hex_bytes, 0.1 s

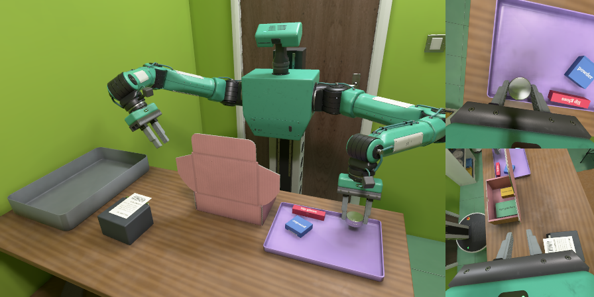R -225 375 862, 50 84 -23, -42 0 -91, 30. L 347 574 683, -8 98 -18, -91 0 41, 47. Base. Camera 621, -3 43 90, 100 7 0

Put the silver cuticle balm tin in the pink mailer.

800800800800800800BB280E8FA77E8008008009C7800800800
